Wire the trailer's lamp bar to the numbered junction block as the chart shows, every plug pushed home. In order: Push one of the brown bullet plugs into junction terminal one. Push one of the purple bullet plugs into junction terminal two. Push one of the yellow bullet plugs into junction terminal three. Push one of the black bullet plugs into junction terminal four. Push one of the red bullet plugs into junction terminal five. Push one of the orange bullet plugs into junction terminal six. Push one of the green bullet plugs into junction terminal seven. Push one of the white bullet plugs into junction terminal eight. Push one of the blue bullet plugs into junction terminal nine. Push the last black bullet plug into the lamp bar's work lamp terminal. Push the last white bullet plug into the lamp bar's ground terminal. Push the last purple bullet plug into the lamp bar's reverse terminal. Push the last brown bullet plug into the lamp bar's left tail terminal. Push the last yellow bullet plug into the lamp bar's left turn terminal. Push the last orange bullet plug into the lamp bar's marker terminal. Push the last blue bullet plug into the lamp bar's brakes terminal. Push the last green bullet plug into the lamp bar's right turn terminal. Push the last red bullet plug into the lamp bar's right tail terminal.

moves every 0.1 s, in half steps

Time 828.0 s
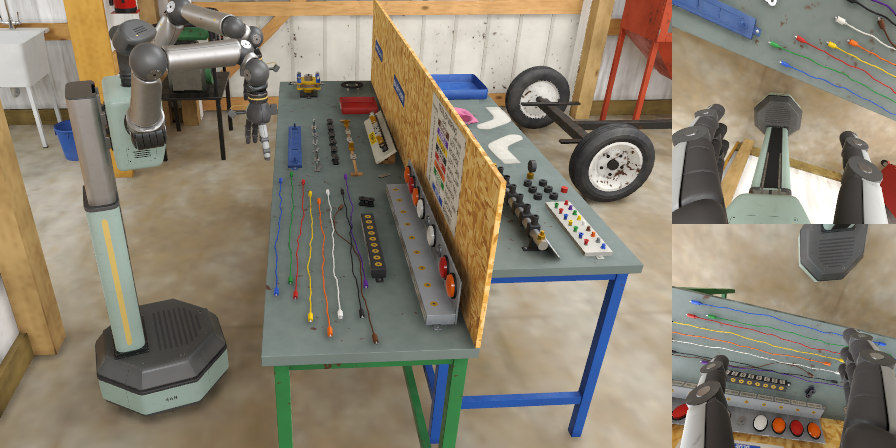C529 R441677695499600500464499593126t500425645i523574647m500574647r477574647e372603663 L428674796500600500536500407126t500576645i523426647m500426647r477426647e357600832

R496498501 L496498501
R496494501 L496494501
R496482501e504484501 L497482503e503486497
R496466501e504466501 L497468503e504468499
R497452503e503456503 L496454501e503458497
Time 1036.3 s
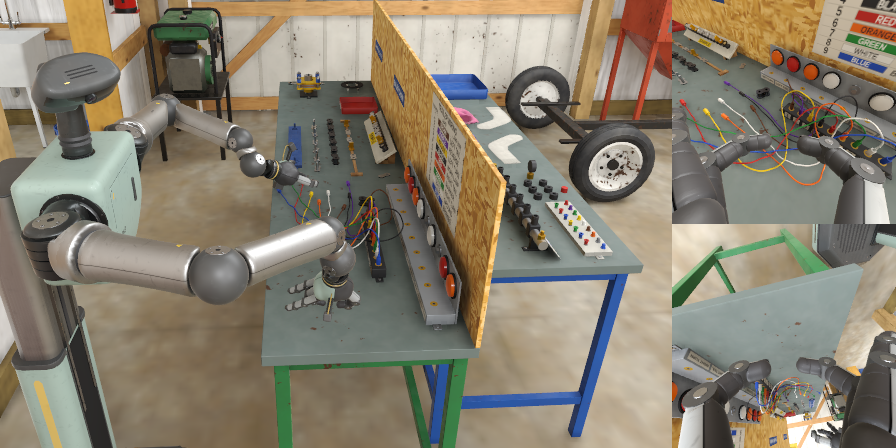C529 R496722550493588547401490505025t500477629i523600631m500520631r477600631e448641463 L480705691570547555562500421025t500523629i523398629m500480631r477397629e368650700

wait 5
R499498496
hold
R499498496
hold
hold
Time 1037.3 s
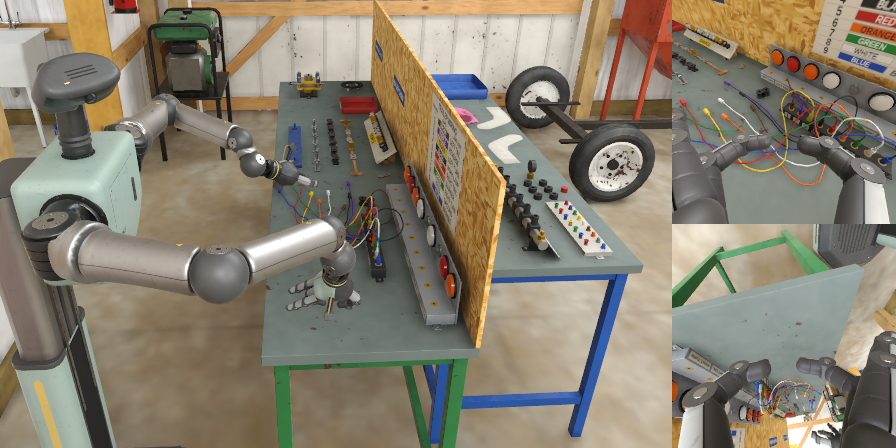C529 R496722550493588547401490505025t500477629i523600631m500520631r477600631e449641464 L480705690570547555562500421025t500523629i523398629m500480631r477397629e368650700

R497508497
R497516497
R498512499
hold
R498500499
hold
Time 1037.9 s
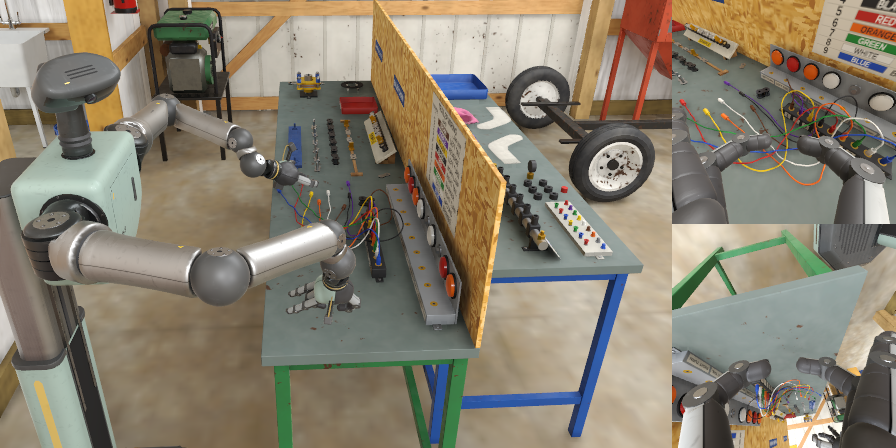C529 R496724550493588547401490505025t500477629i523600631m500520631r477600631e449642464 L480705690570547555562500421025t500523629i523398629m500480631r477397629e368650700

hold
B500502500
B501506500
R498498499 B501511500
B502516500
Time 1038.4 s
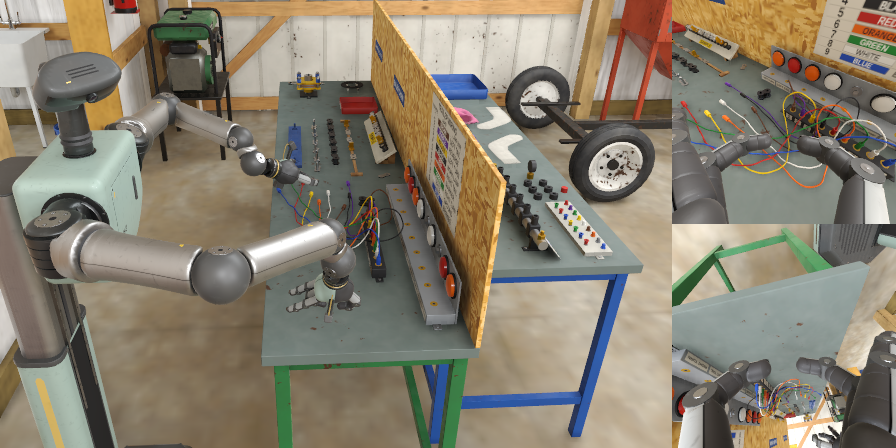C529 R496724553493588547401490505025t500477629i523600631m500520631r477600631e449642466 L480704693570547555562500421025t500523629i523398629m500480631r477397629e368650702

B503521500
B503526500
B503530500
B504534500
B505537500
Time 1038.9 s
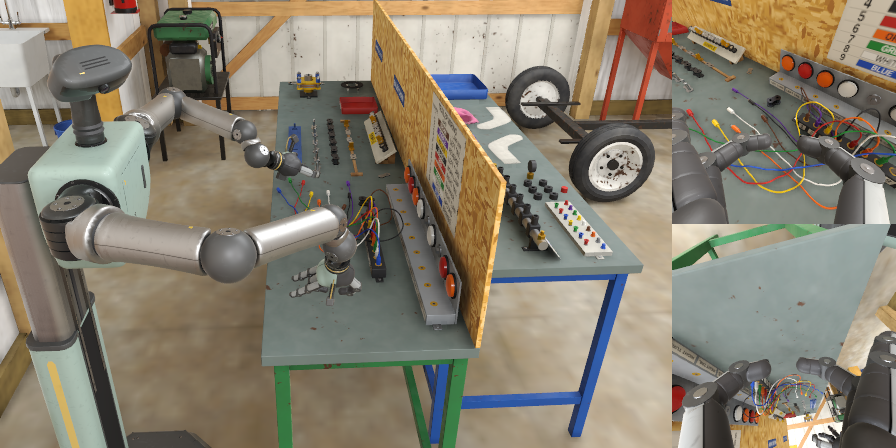C529 R497724569494588547401490505025t500477629i523600631m500520631r477600631e450642481 L481705709570547555562500421025t500523629i523398629m500480631r477397629e369650717

B506542500
B506546499
B506549500
B506552500
B507556500
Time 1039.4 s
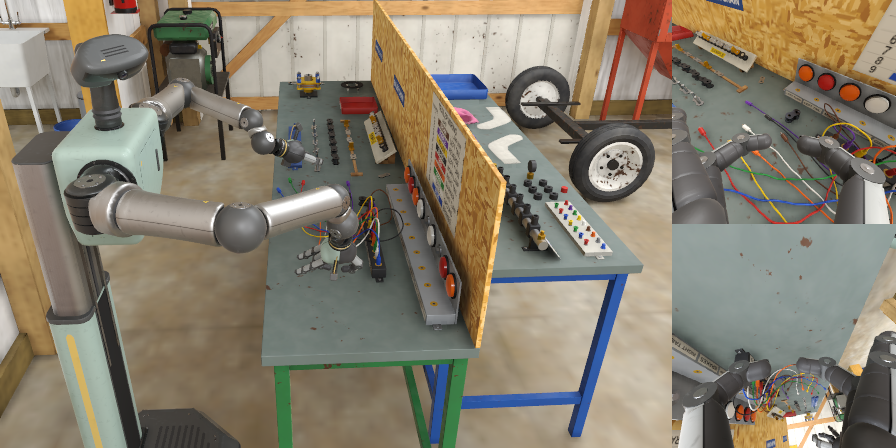C529 R500724596494588547401490505025t500477629i523600631m500520631r477600631e452642507 L484705736570547555562500421025t500523629i523398629m500480631r477397629e371650743

B507557500
B508560500
B508561500
B508564500
B508566500
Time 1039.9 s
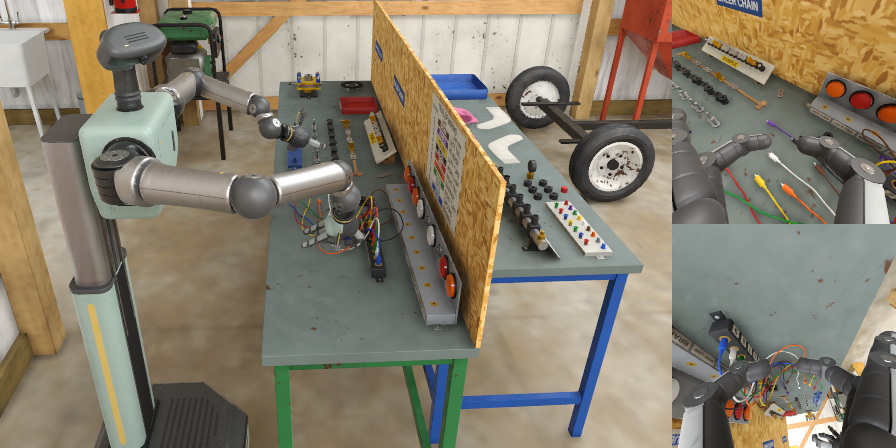C529 R502724630494588547401490505025t500477629i523600631m500520631r477600631e454642540 L486705770570547555562500421025t500523629i523398629m500480631r477397629e374650776

B509567500
B509568500
B509568500
B509569500
B509570500
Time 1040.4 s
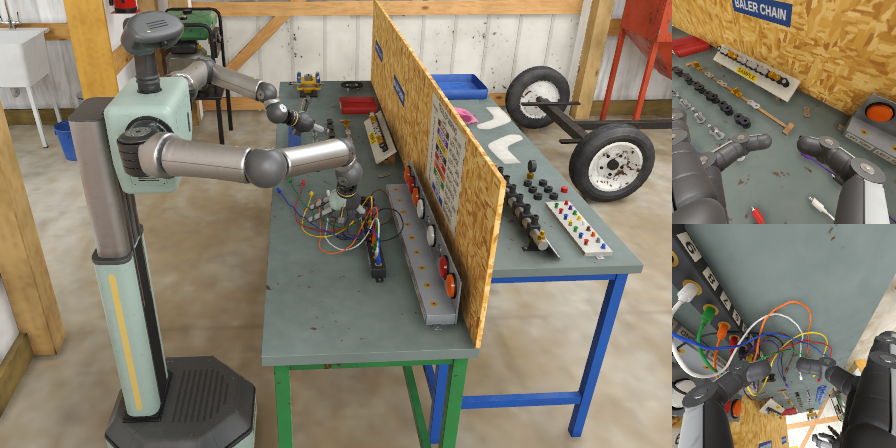C529 R505724667494588547401490505025t500477629i523600631m500520631r477600631e457642577 L489705808570547555562500421025t500523629i523398629m500480631r477397629e377650813

B508569499
B508568500
B508567500
B508565500
B508563500
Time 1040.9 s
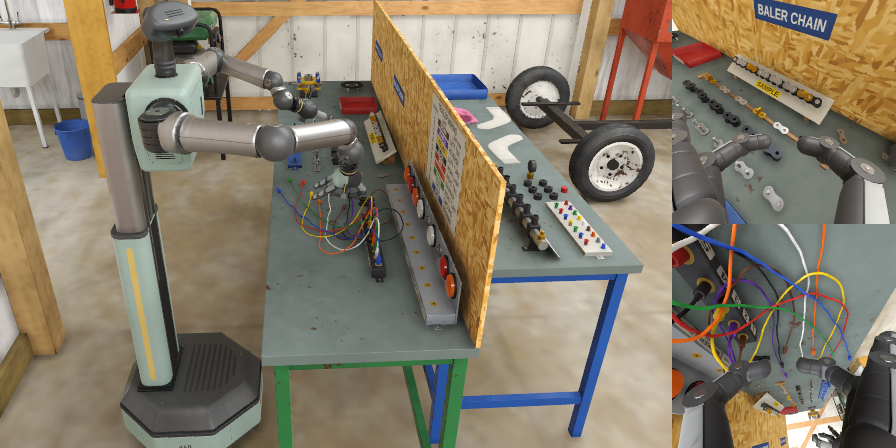C529 R508724705494588547401490505025t500477629i523600631m500520631r477600631e460642615 L492705845570547554562500421025t500523629i523398629m500480631r477397629e380650851

B508563500
B508561500
B508558500
B507556500
B507553500
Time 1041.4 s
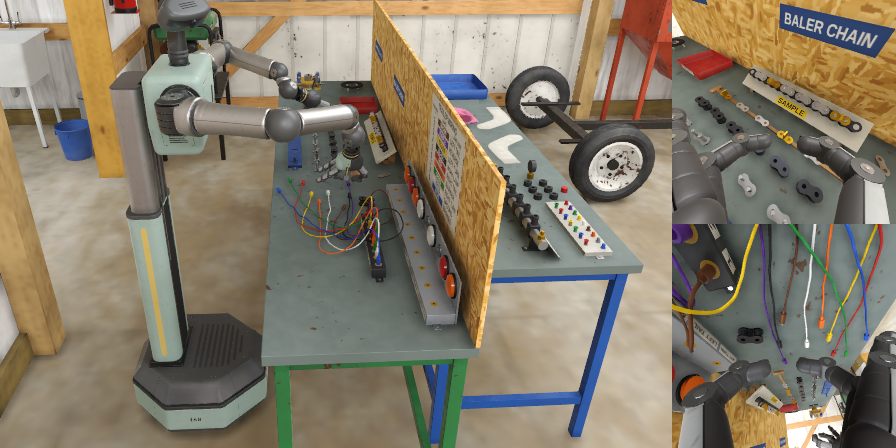C529 R510724737494588547401490505025t500477629i523600631m500520631r477600631e462642648 L494705878570547554562500421025t500523629i523398629m500480631r477397629e382650884

B506548500
L499494494500500500500 B506545500
L499496494 B505541499
B505538500
B504534500
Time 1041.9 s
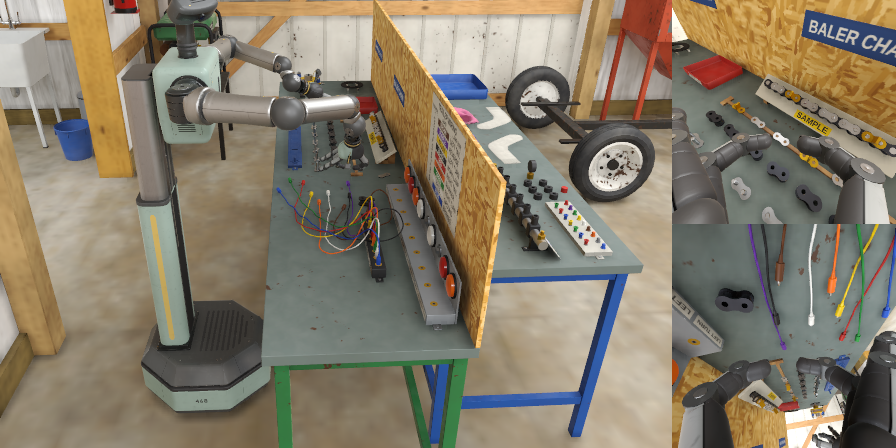C529 R512724760494588547401490505025t500477629i523600631m500520631r477600631e464642671 L496705900570547554562500421025t500523629i523398629m500480631r477397629e385650908

L497496497 B504530500
B503526500
B503521500
B502516500
B501511500
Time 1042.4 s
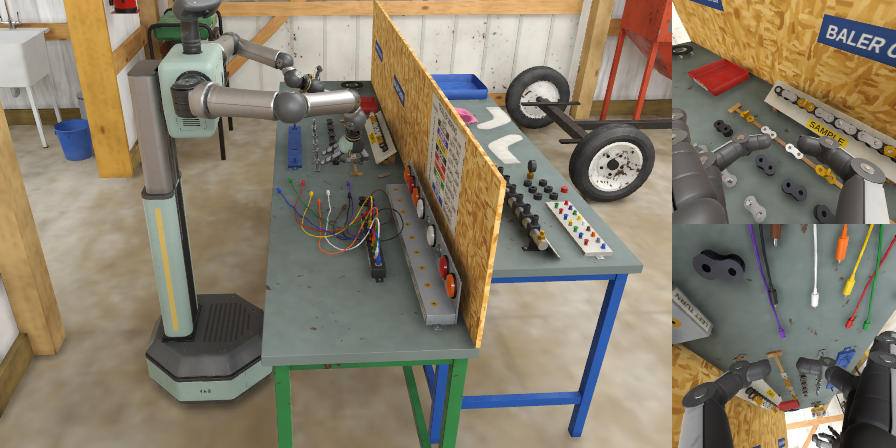C529 R513724772494588547401490505025t500477629i523600631m500520631r477600631e465642685 L497705913570547554562500421025t500523629i523398629m500480631r477397629e386650921

B501507500
hold
hold
R498502499
R498520499
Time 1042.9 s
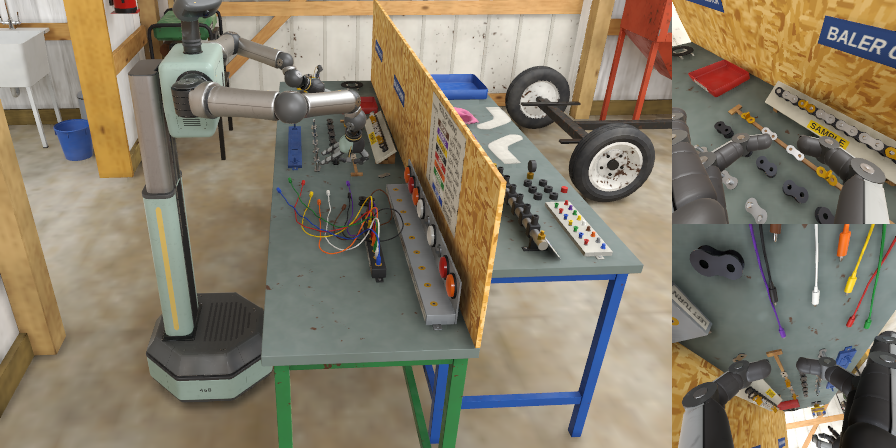C529 R513725773494588547401490505025t500477629i523600631m500520631r477600631e465643687 L497704913570547554562500421025t500523629i523398629m500480631r477397629e386650923

R498542500
R499558502
R499560502
R498552500
R497542497501498498500
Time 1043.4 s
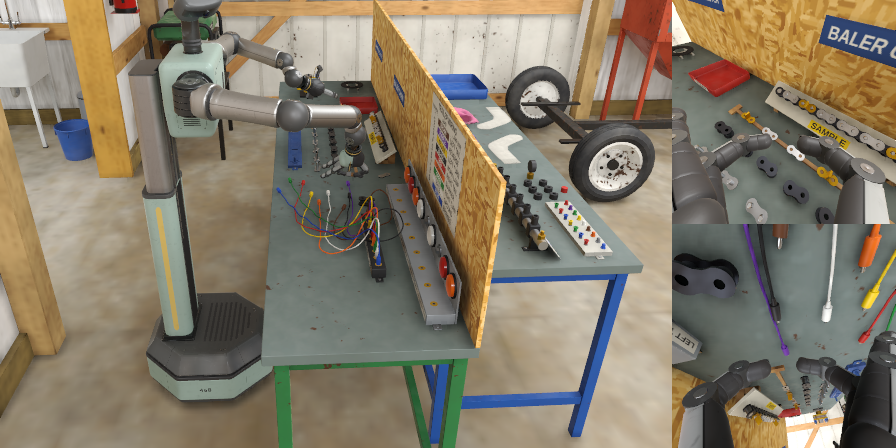C529 R513739774494588547401490505025t500477629i523600631m500520631r477600631e466650689 L498705914570547554562500421025t500523629i523398629m500480631r477397629e386650923

R498522499
R497506497500500500500
hold
hold
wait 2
R498498500
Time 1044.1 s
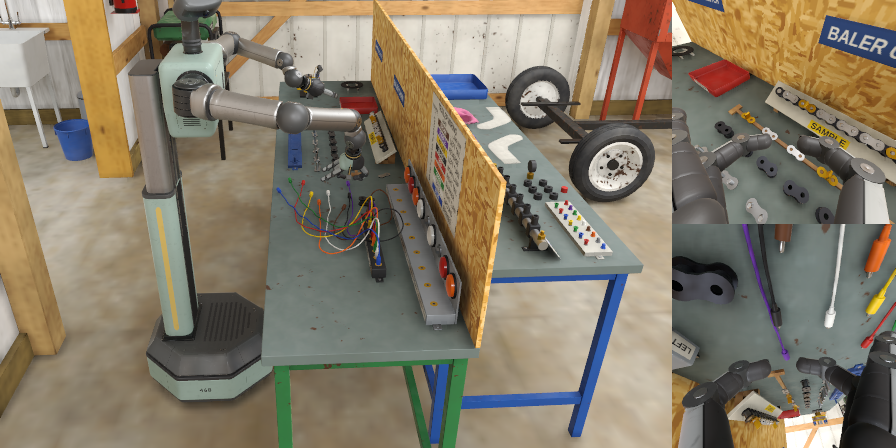C529 R513741774493588547401490505025t500477629i523600631m500520631r477600631e466652690 L497705913570547554562500421025t500523629i523398629m500480631r477397629e386650923

hold
hold
R500498498
hold
R498498499
R496510493
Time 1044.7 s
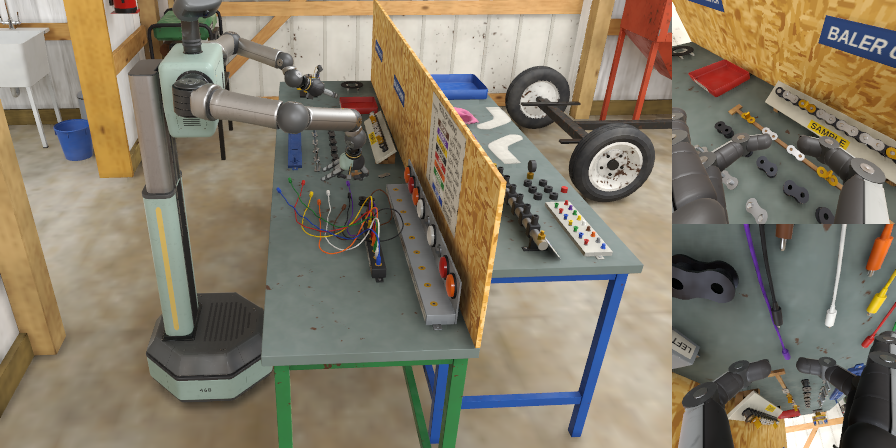C529 R514741774493588547401490505025t500477629i523600631m500520631r477600631e466652690 L497705913570547554562500421025t500523629i523398629m500480631r477397629e386650923

R494534483500496500500
R493554479
R494564483500496500500
R497558486500496500500
R496546493
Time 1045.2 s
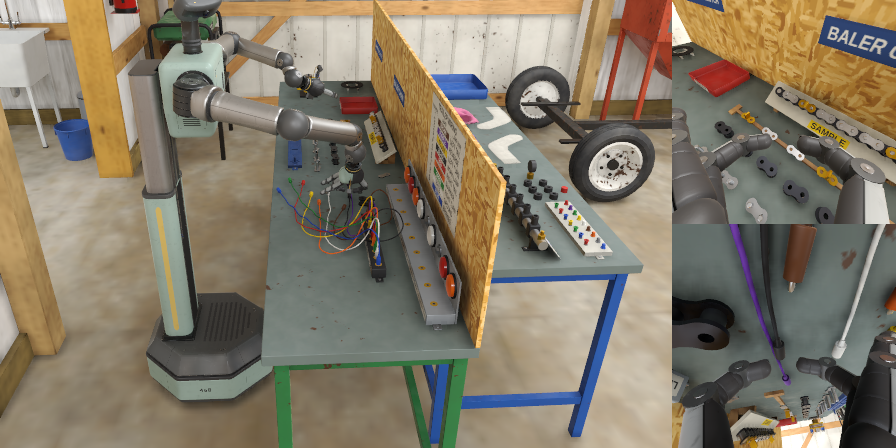C529 R513755770491588547401490501025t500477629i523600631m500520631r477600631e466659691 L497705913570547554562500421025t500523629i523398629m500480631r477397629e386650923

R497526497
hold
hold
hold
R500500498t500503500i500502498m500496500r500502498
Rt500505500m500495500
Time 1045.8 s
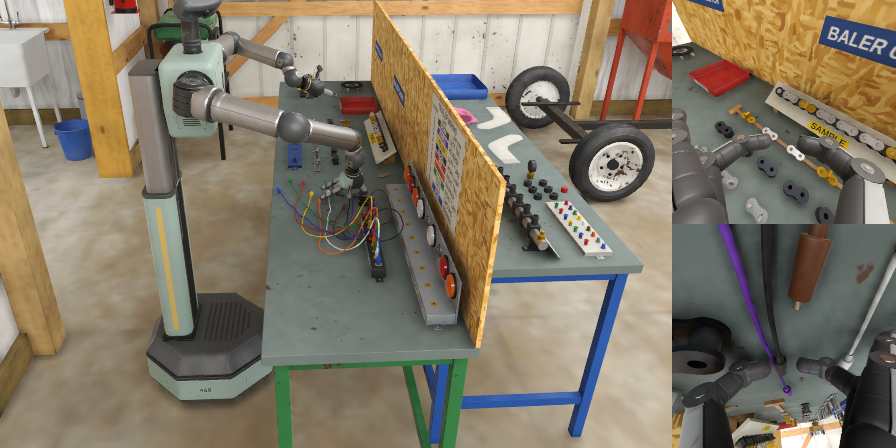C529 R513759770492588547401490501024t500478629i523600631m500520631r477600631e466661692 L497705913570547554562500421025t500523629i523398629m500480631r477397629e386650923

R498502499m500495500
Rt500504500i500503497m500495500r500503497
Rt500503500m500495500
Rt500503500m500495500
R497500497t500503500m500495500
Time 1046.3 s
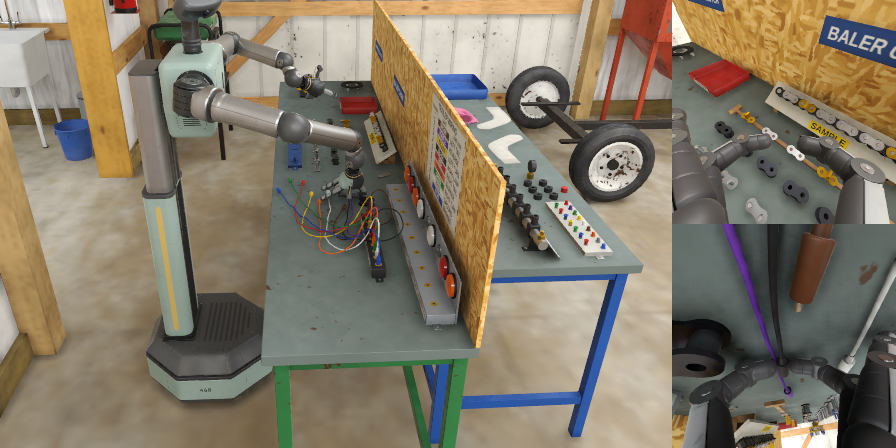C529 R513759770492588547401490501012t500483629i523599632m500512631r477599632e466661692 L497705913570547554562500421025t500523629i523398629m500480631r477397629e386650923

Rt500504500m500499500
R498496499t500505500
R498492499t500501499m500498499
R498484499t500509494i500502498m500483490r500502498
R498476499t500517487i500499501m500471478r500499501
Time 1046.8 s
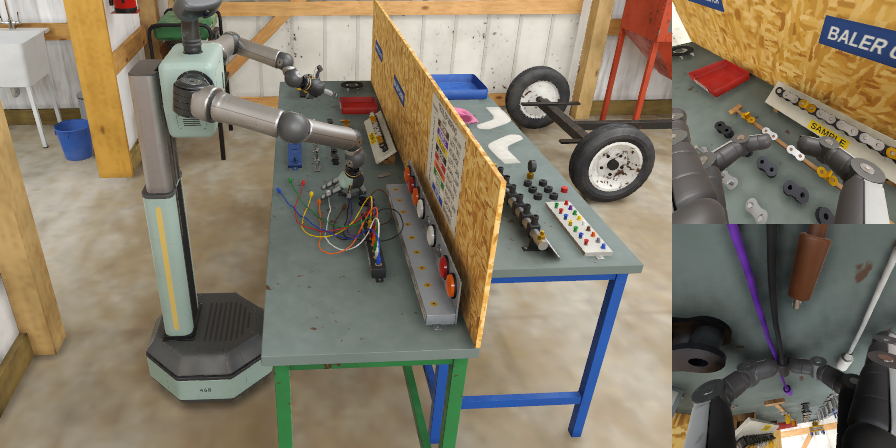C529 R513758770492588547401490501008t500485630i523599633m500511631r477599633e466660692 L497705913570547554562500421025t500523629i523398629m500480631r477397629e386650923

R498466499t500521484i500496503m500469473r500496503
R498458499t500518487i500493505m500473479r500494505
R500452498t500515490i500493505m500477484r500493505
R498452499t500512492i500493504m500481488r500493505
R498468499i500493504r500494504e502480500
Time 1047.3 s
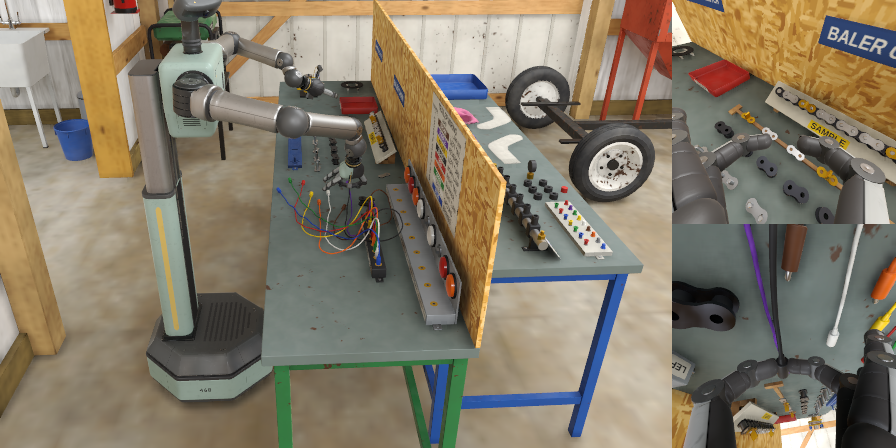C529 R513747770492588547401490501007t500485630i523590639m500510631r477591639e466655689 L497705913570547554562500421025t500523629i523398629m500480631r477397629e386650923

R498488499t500514490i500493504m500478484e501488504
Rt500516488i500493504m500475481
Rt500518486i500494503m500472477r500498501
Rt500520485m500469474
R497498497t500522482i500497501m500467470
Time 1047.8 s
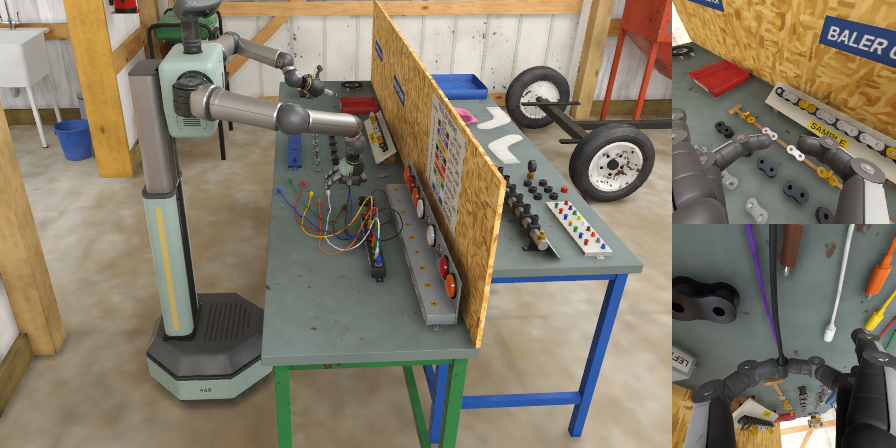C529 R513746770492588547401490501007t500485630i523581644m500510631r477586642e466653689 L497705913570547554562500421025t500523629i523398629m500480631r477397629e386650923

R497508497t500523481i500497501m500466468r500498501
R498528499r500498501
R498544499r500498501
R498548499
R498540499t500522482m500467470r500497501
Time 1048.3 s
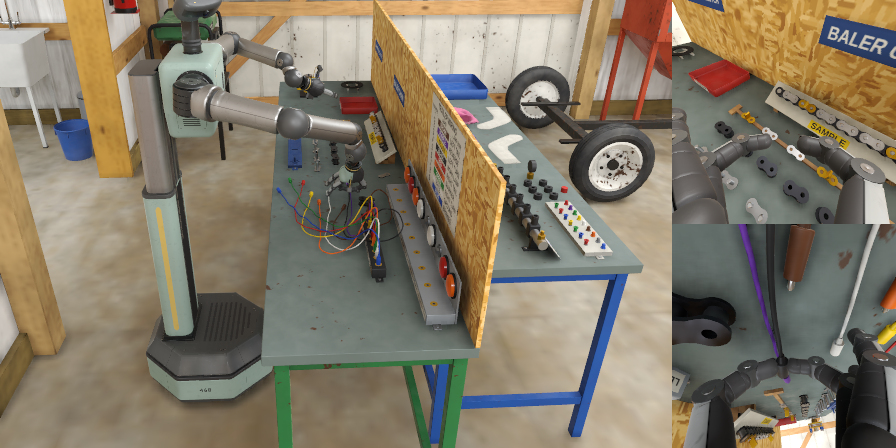C529 R513754770491588547401490501007t500485630i523578645m500510631r477584643e466658691 L497705913570547554562500421025t500523629i523398629m500480631r477397629e386650923

R497532497t500519485i500496502m500471475r500496502
R497520497500500498500t500518488i500493503m500473481r500494503
R493518496t500517489i500494503m500475482r500495502
Rt500519486i500495502m500472478r500498501
Rt500521484i500497502m500469474r500499500
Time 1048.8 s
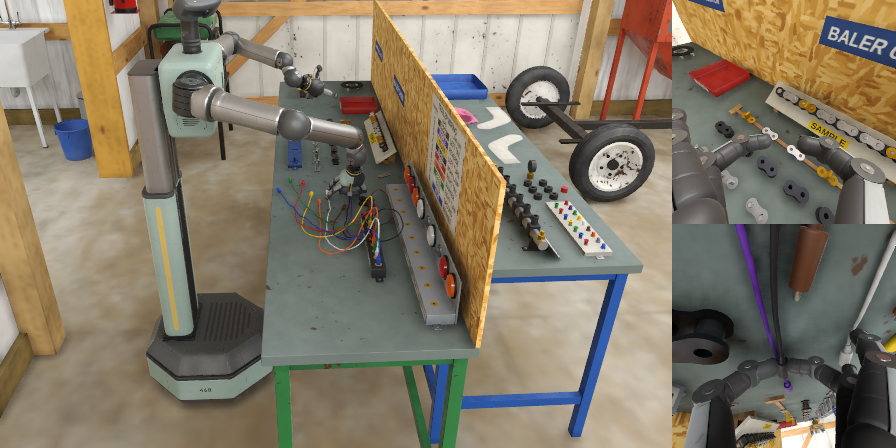C529 R513757771490588547401488501007t500485630i523580644m500510631r477577646e467659694 L497705914570547554562500421025t500523629i523398629m500480631r477397629e386650923

Rt500523482m500467470
Rt500521484i500499501m500469474r500502499
R493514496t500510491i500508496m500483487r500512494
Rt500498498i500518489m500503497r500518489
Rt500492500i500516490m500510499r500516490
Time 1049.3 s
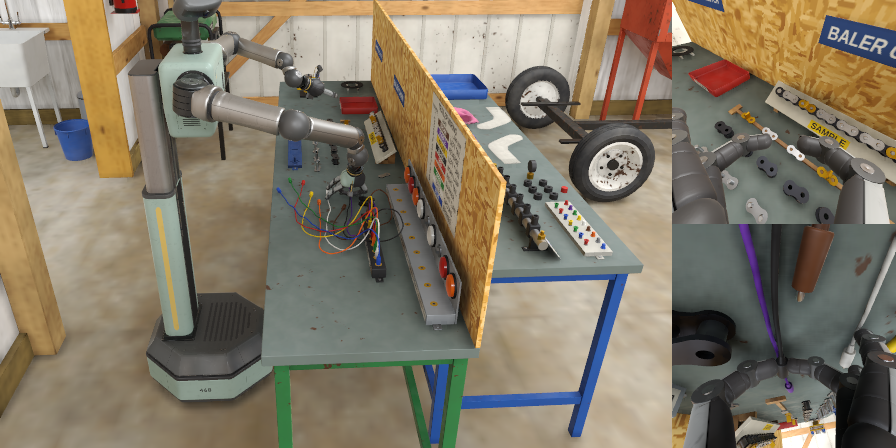C529 R513757770490588547401488501008t500485629i523587640m500510630r477587641e467660694 L497705914570547554562500421025t500523629i523398629m500480631r477397629e386650923

Rt500491501i500515489m500512500r500513491
Rt500492500i500512490m500511501r500510493
Rt500497500i500510491m500504501r500507494
Ri500505496
Ri500498502m500499500r500502498
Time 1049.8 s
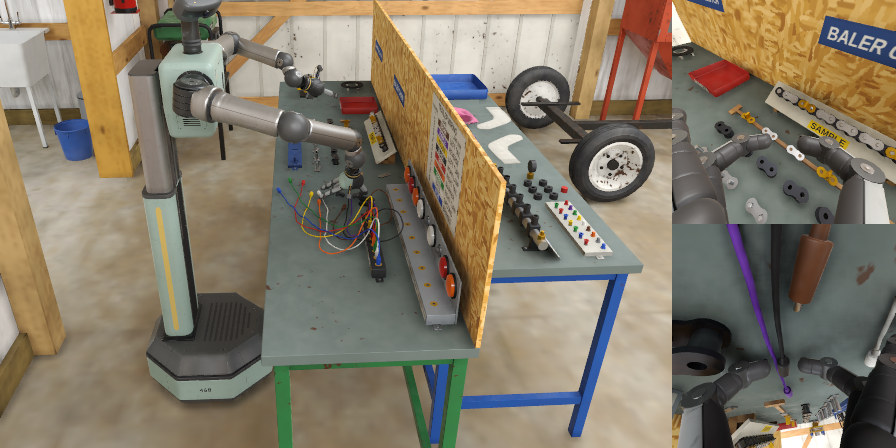C529 R513759770492588547401490501027t500477629i523606626m500522631r477600631e466661692 L497705913570547554562500421025t500523629i523398629m500480631r477397629e386650923

Ri500497503m500499500
Rr500503498
Rr500504497
R498488499i500499501r500502498
R498470499
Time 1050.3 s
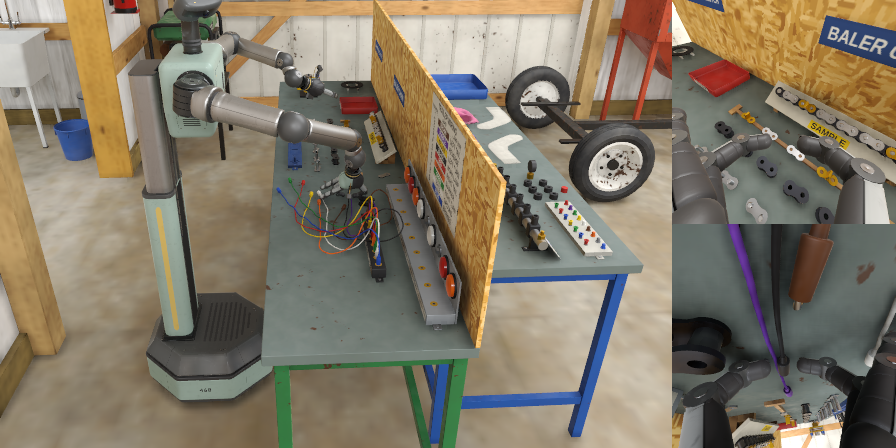C529 R513758770492588547400490501026t500477629i523603629m500521631r477603629e466660692 L497705913570547554562500421025t500523629i523398629m500480631r477397629e386650923

R498452499
R498444499r500502498
R498446499
R498454499
R497472497
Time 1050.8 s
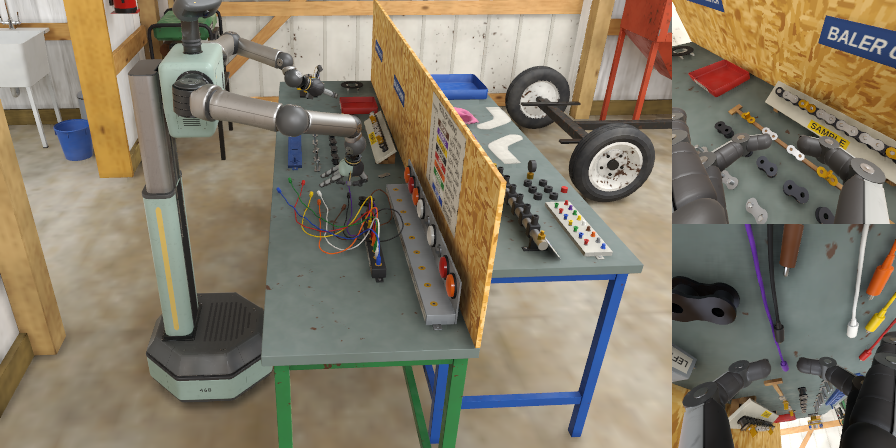C529 R513745770492588547400491501026t500477629i523603629m500521631r477600631e466653689 L497705913570547554562500421025t500523629i523398629m500480631r477397629e386650923

R500486498
hold
R498498499
hold
R496512499
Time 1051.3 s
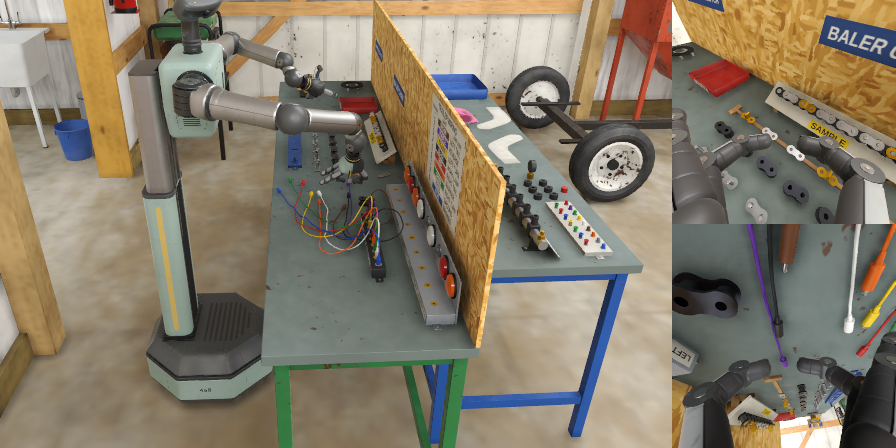C529 R513744770492588547400490501026t500477629i523603629m500521631r477600631e466652688 L497705913570547554562500421025t500523629i523398629m500480631r477397629e386650923

R494534499502504500500
R494552501502506500500
R496558499500504500500
R496552499500504500500
R496538499
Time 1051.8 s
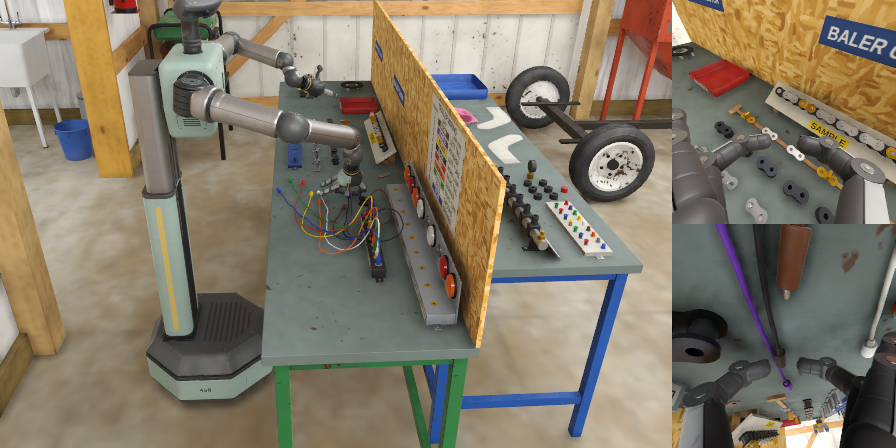C529 R512757771494588548401490505026t500477629i523603629m500521631r477600631e465660690 L498705913570547554562500421025t500523629i523398629m500480631r477397629e386650923

R498524499
hold
hold
hold
R498502499t500501500m500498500r500502498
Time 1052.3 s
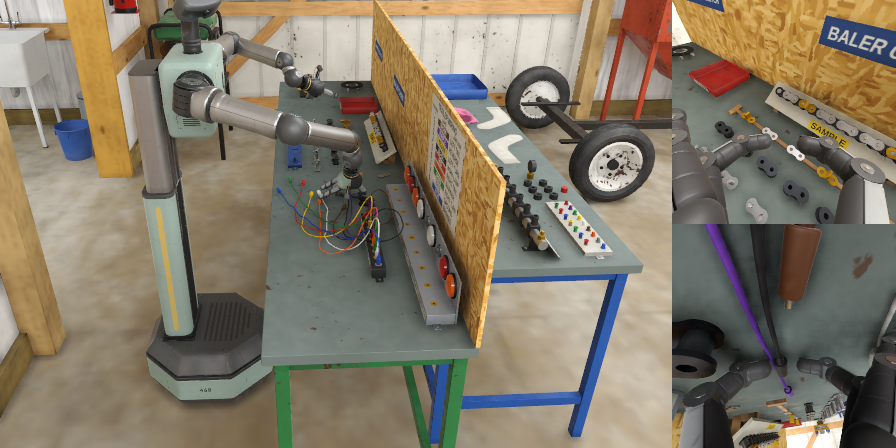C529 R512759771494588548401490505025t500478629i523603629m500521631r477600631e465662691 L497705913570547554562500421025t500523629i523398629m500480631r477397629e386650923

Rt500504500m500495500
R498502500m500495500
Rt500504501m500495500
R496502499m500495500
Rt500503501m500495500
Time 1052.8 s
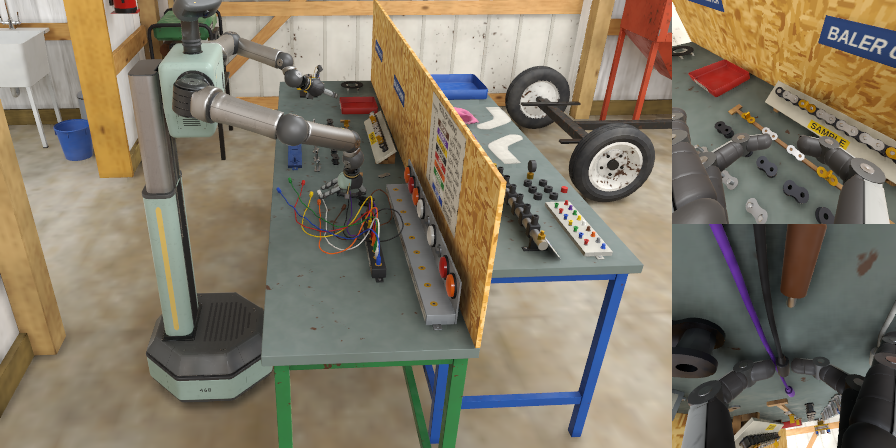C529 R512759771494588548401491505014t500482629i523603629m500514631r477600632e465662691 L497705913570547554562500421025t500523629i523398629m500480631r477397629e386650923

Rm500495500
Rt500503500m500495500
R495500497t500504500m500500499
R496494499t500505500m500501499
R496486499
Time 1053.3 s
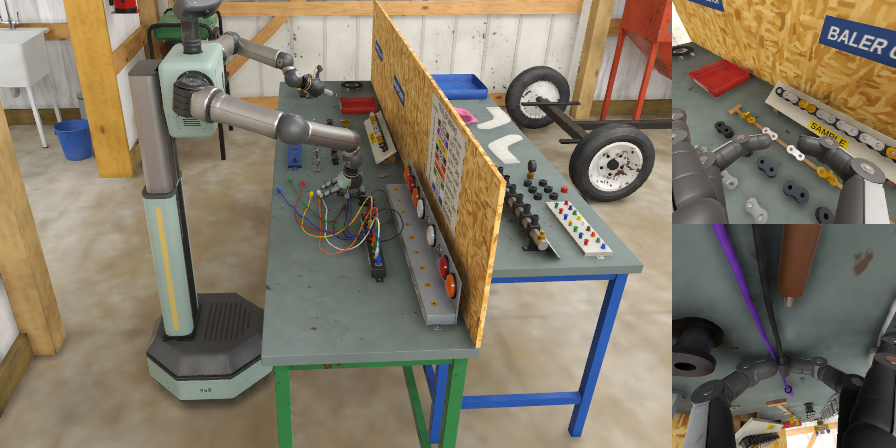C529 R512759772494588548401490505011t500485630i523603629m500513631r477600632e465662691 L497705913570547554562500421025t500523629i523398629m500480631r477397629e386650923

R498476499t500505500
R499466496t500504497m500493497e503476497
R498460499t500513491i500497503m500479487r500500499
R498452499t500520483i500494505m500468474r500497502
R498450499t500523481i500492506m500466470r500494504
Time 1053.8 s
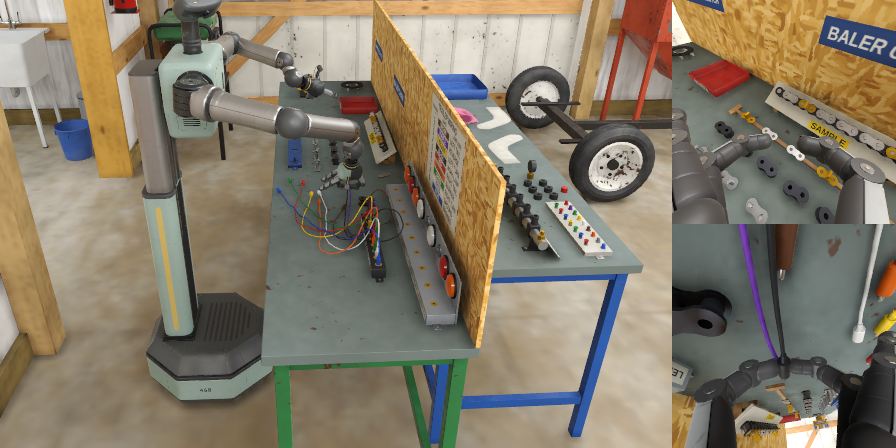C529 R512748771494588548401490505007t500487629i523599632m500512630r477595636e466656689 L497705913570547554562500421025t500523629i523398629m500480631r477397629e386650923

R500468498i500494505r500495504
Ri500494505r500497502
R498498499t500521484i500493505m500469475r500498501
Rt500518487m500472480r500496503
Rt500515490i500493504m500477485r500493504
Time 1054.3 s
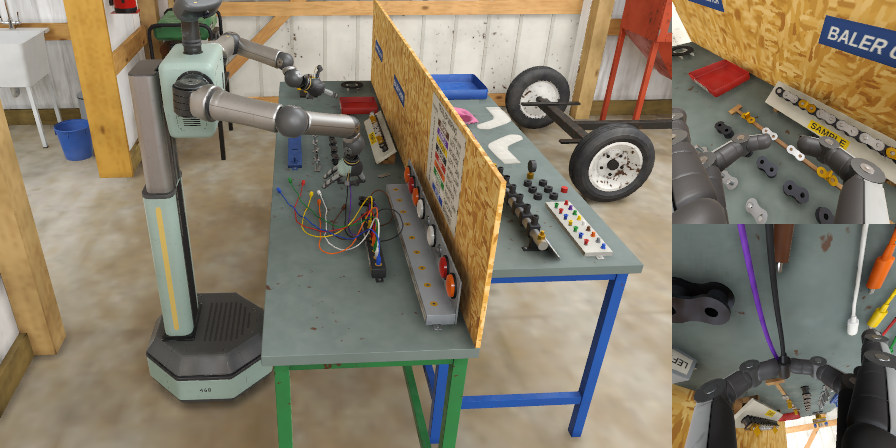C529 R512746771494588548401490505007t500487629i523589640m500512631r477588640e465654688 L498705913570547554562500421025t500523629i523398629m500480631r477397629e386650923

Rt500512492i500493504m500481488
R498502499i500494504r500497501
R498518499i500495503r500498501
R498536499i500498501r500498501
R499546496i500502499m500480488r500497501
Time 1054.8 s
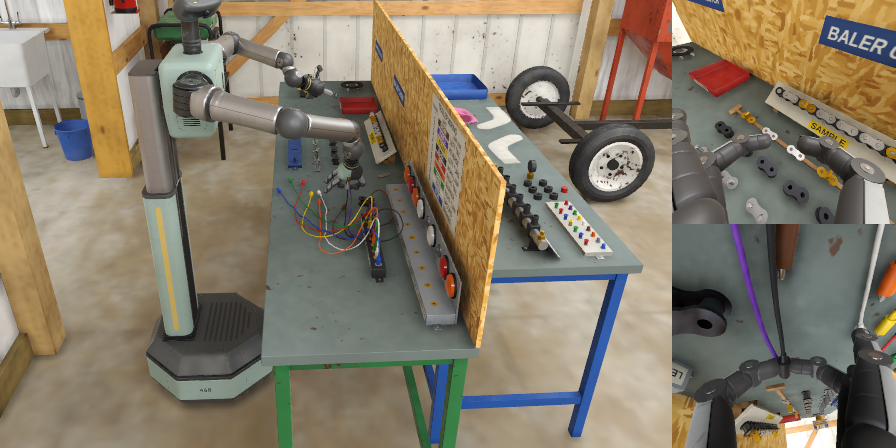C529 R512752772494588548401490505007t500487629i523582644m500512631r477582644e466657689 L497705913570547554562500421025t500523629i523398629m500480631r477397629e386650923

R497546497t500513491i500501499m500480487r500498501
R498536499t500514491i500501499m500479486r500498501
R498526499i500501499m500478486r500498501
R497516497t500515490i500498501m500476484
Rt500518487i500495503m500473480r500499500
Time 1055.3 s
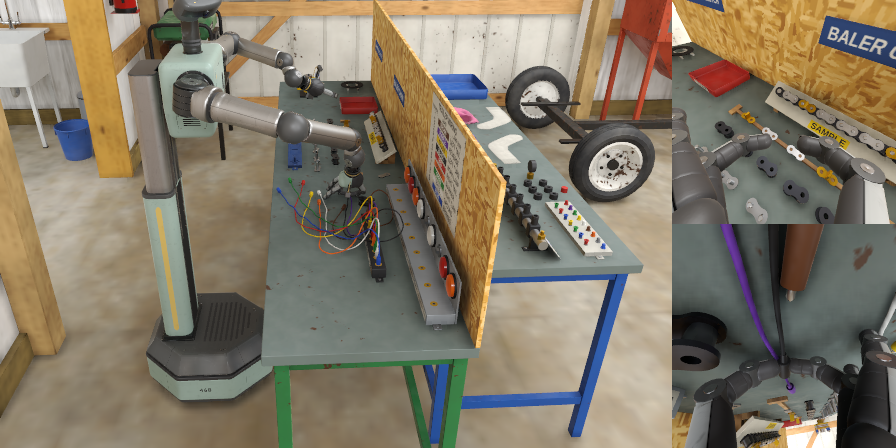C529 R513758772493587548401489505007t500487630i523587640m500512631r477579645e466661692 L497705913570547554562500421025t500523629i523398629m500480631r477397629e386650923

Rt500520485m500471476r500499500
Rt500522483m500468473r500499500
Rt500523481i500495503m500466469
Rt500524480
Rt500523481i500497502
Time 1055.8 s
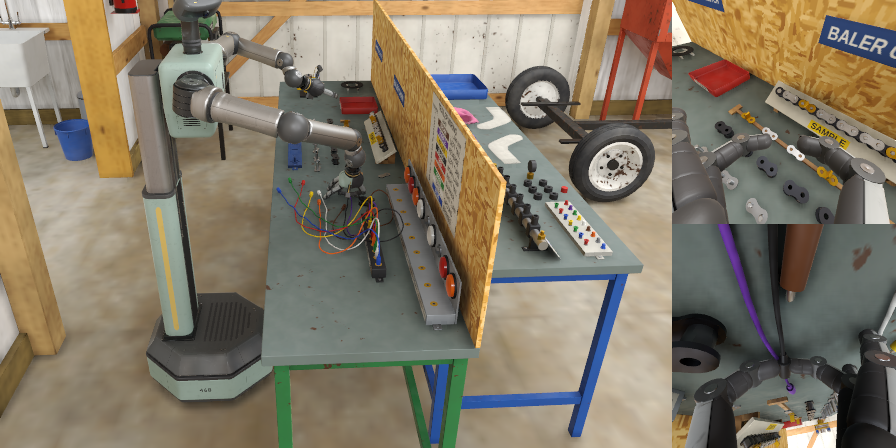C529 R513758772492588548401488505007t500488629i523587641m500512631r477577645e466661692 L497705913570547554562500421025t500523629i523398629m500480631r477397629e386650923

Rt500517487i500501499m500473479r500507497
Rt500502495i500504497m500491493r500516491
Rt500492499i500511492m500506499
R495504497t500490501i500510493m500509500r500513491
Rt500490501i500511491m500511501r500512491
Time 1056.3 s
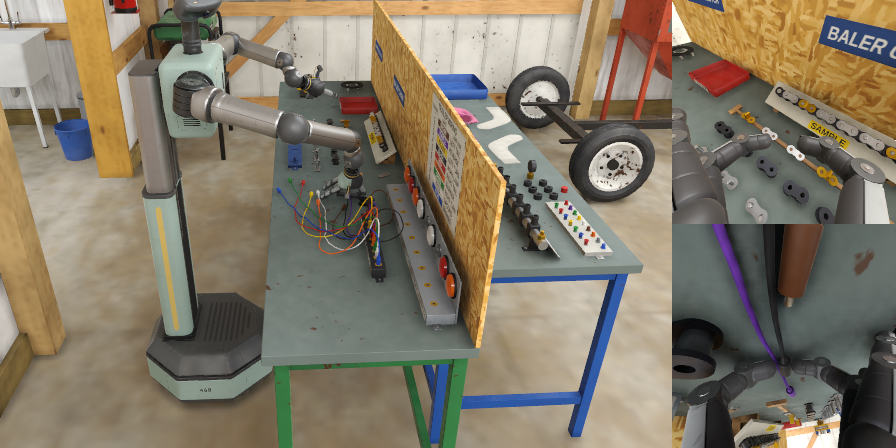C529 R512759771493588548401489505018t500482628i523600632m500517630r477594636e466662692 L497705913570547554562500421025t500523629i523398629m500480631r477397629e386650923

Rt500492501m500507501
Rt500493500i500503497m500502500r500506495
Ri500500499
Ri500499501m500499500r500502499
Rt500498501
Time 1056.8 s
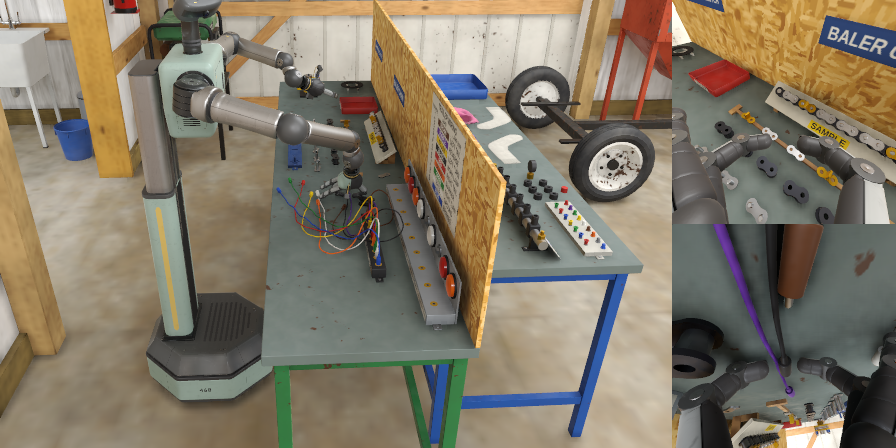C529 R512759771494588548401490505028t500475628i523603628m500521630r477603629e466662691 L497705913570547554562500421025t500523629i523398629m500480631r477397629e386650923

Rt500499502
R498496499t500500502
R498480499
R498462499t500501501
R497448497t500502500
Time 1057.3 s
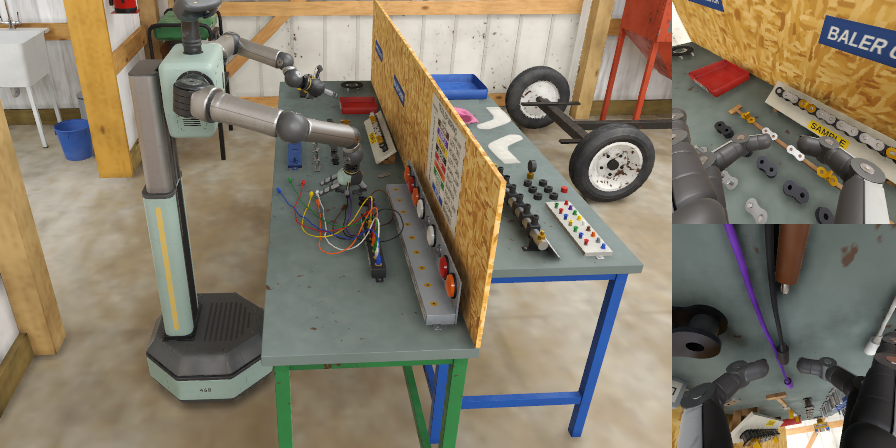C529 R512754771494588548401490505028t500475629i523603629m500521630r477603629e465660690 L498705913570547554562500421025t500523629i523398629m500480631r477397629e386650923

R497444497t500503499
R497454497
R497462497
R498478499t500501500
hold
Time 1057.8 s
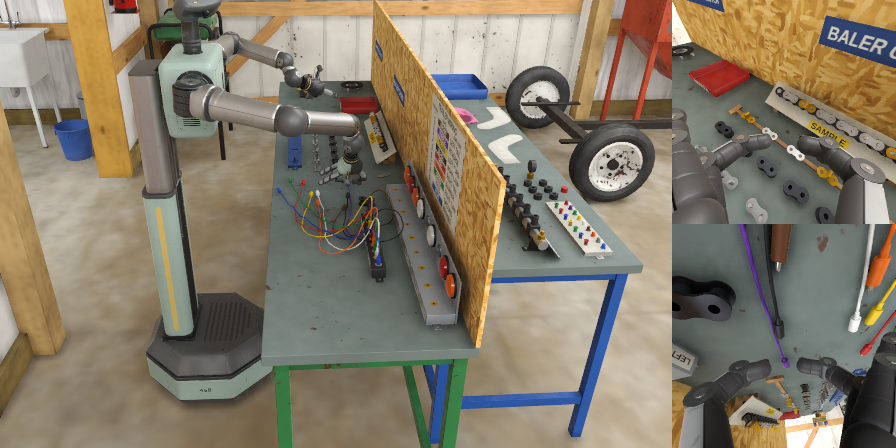C529 R512744771494588548401490505025t500478629i523603629m500521630r477603629e465654687 L497705913570547554562500421025t500523629i523398629m500480631r477397629e386650923

hold
hold
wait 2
R496522499
R494544499500502500500
R492554500
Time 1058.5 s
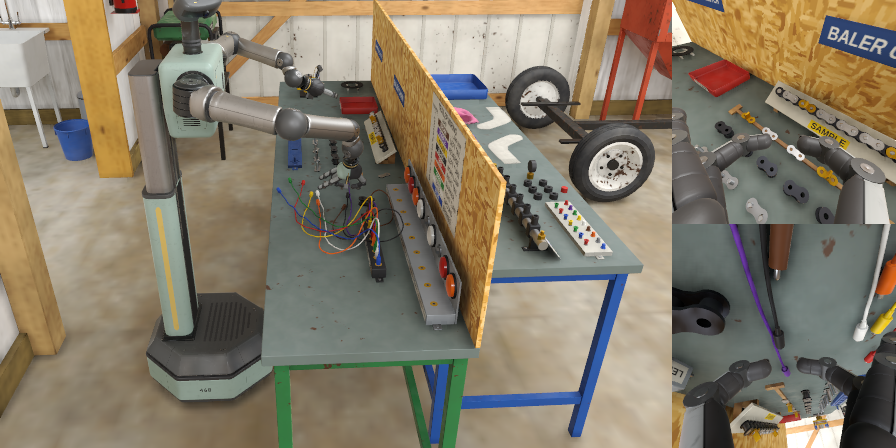C529 R511751771494588548401490506025t500478629i523603629m500521630r477603629e465657688 L497705913570547554562500421025t500523629i523398629m500480631r477397629e386650923

R496552499
R497542497500502498500
R497528497e500510508
R495516497
hold
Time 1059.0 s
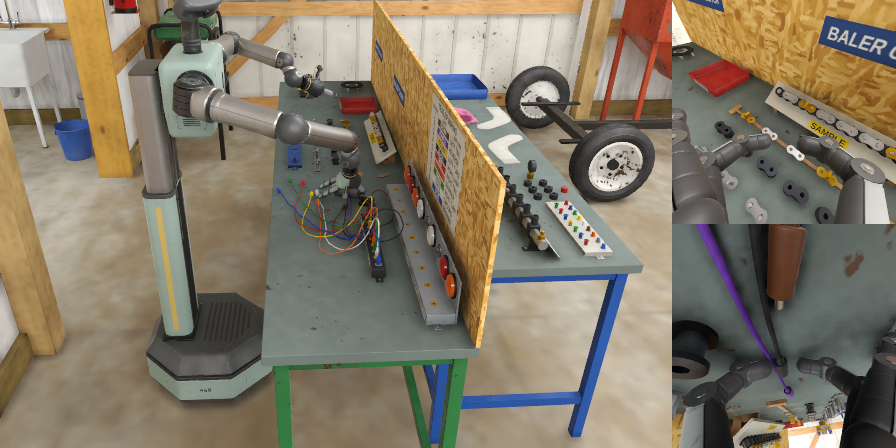C529 R511759771495588548401491507025t500478629i523603629m500521630r477603629e465661690 L497705913570547554562500421025t500523629i523398629m500480631r477397629e386650923

R498502499
hold
hold
Rt500500501m500499500
R498502500t500504500m500495500
R499502502
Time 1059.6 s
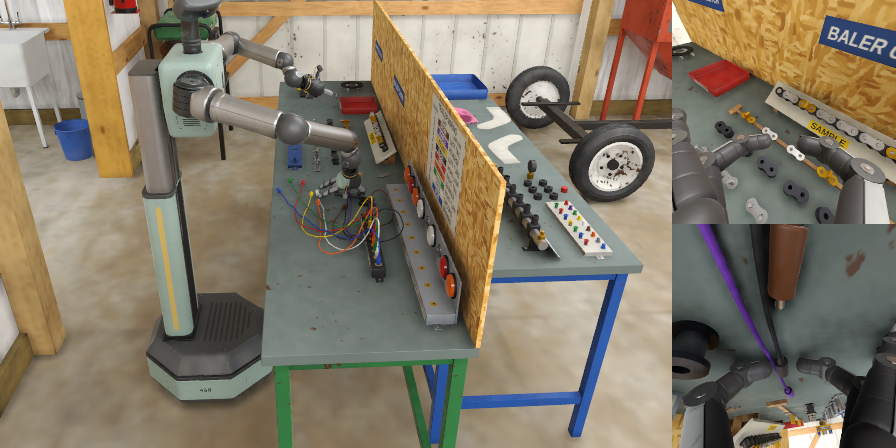C529 R511759771495588547401491507023t500479628i523604628m500520630r477603629e465661690 L497705913570547554562500421025t500523629i523398629m500480631r477397629e386650923

R497504503m500495500
Rt500503501m500495500
R496502499m500495500
Rt500502501m500495500
Rt500503500m500498500
